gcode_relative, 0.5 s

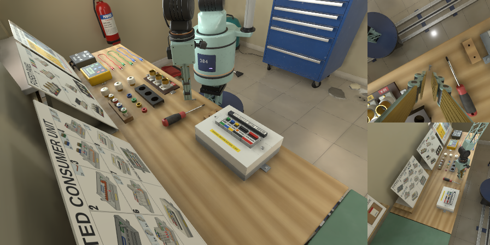R 641 116 39, -1 -1 -100, 89 45 -1, 17. Base. Camera 1275 465 534, -63 -39 -67, -44 89 -10

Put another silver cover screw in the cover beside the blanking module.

G91 G1 X-6.3 Y12.3 Z-2.5 A-0.1 B-0.4 C-1.8 S16.8
